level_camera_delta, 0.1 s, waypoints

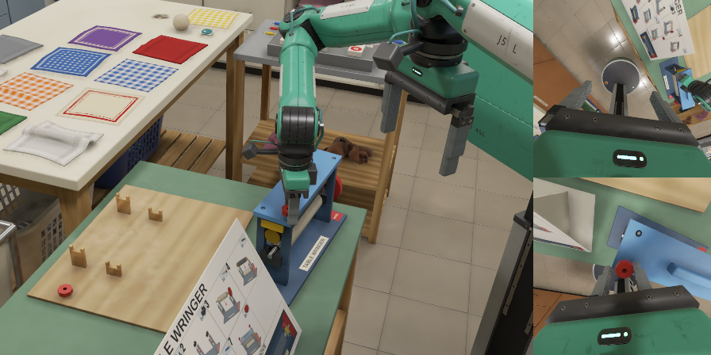R 85 778 1045, 1 100 0, -10 0 100, 39. L 217 406 708, 0 100 0, -48 0 88, 110. Base. Camera 999, 2 55 83, 100 -4 0

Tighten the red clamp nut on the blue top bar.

R499500499499416501499 L500500500500500500500 B500500500
